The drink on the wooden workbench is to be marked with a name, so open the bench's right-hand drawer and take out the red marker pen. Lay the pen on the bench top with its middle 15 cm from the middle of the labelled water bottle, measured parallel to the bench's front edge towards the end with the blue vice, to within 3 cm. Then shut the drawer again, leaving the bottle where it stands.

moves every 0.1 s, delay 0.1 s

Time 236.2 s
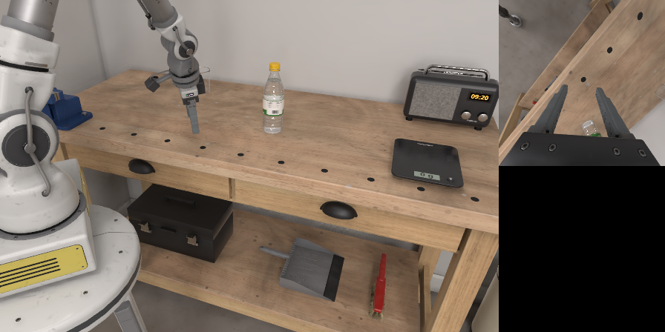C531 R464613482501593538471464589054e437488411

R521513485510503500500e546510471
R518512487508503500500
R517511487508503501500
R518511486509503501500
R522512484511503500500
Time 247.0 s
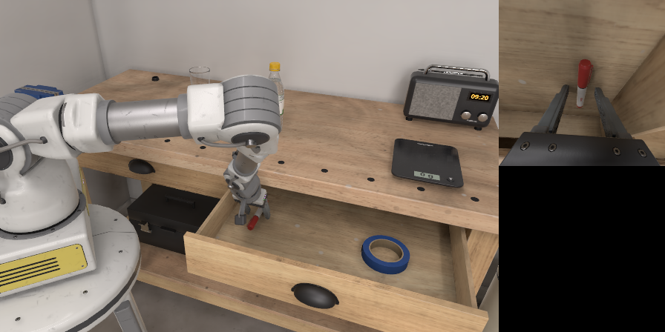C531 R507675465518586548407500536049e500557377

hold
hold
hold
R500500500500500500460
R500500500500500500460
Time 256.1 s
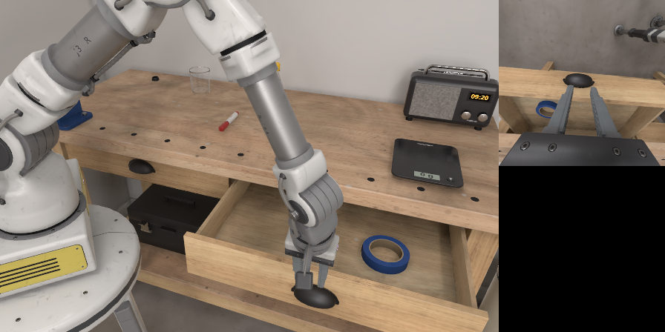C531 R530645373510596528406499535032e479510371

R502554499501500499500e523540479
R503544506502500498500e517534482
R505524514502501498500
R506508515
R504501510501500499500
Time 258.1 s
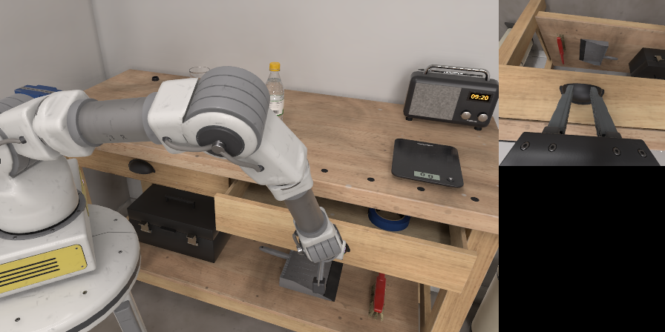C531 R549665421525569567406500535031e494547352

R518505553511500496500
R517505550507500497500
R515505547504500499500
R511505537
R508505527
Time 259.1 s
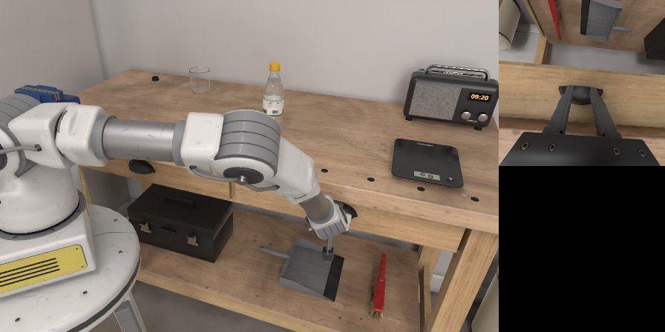C531 R560667452529558577406500535032e500566365

R498496494500500499540
R495491484500500499540e497487486
R490485471500500500540e494480475
R487482464500500500531e491476469
R485482460
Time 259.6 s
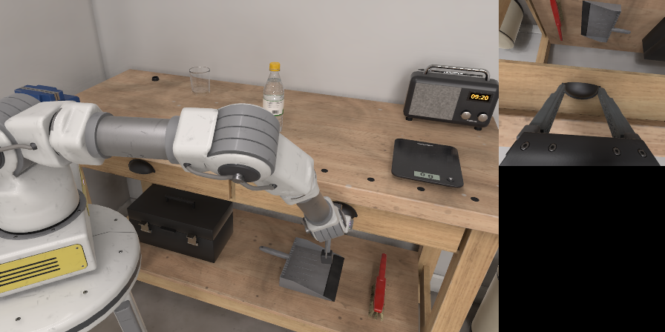C531 R557662444529558576406500535070e499562360

R486482463
R489487472
R493491480
R496496491
hold
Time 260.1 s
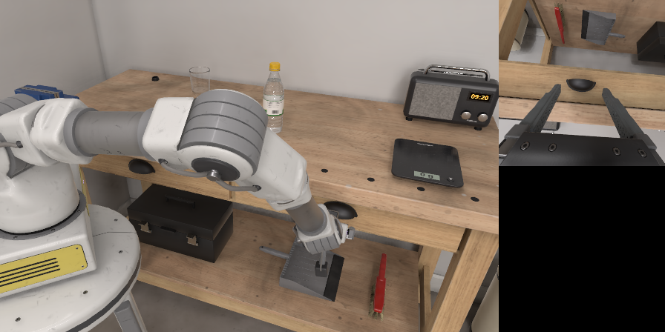C531 R552655429529558576407501536080e493552347

hold
hold
R500500500
hold
hold
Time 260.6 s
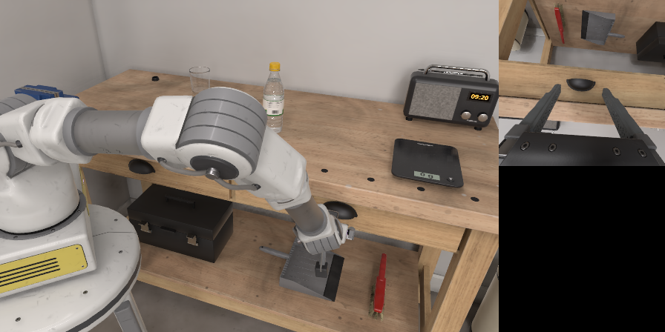C531 R552655429529558576406500535080e493551346

hold
hold
hold
hold
hold
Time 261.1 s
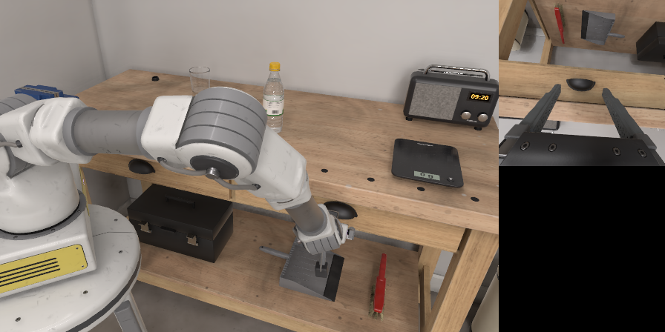C531 R552655429529558576406500535080e493551346

done
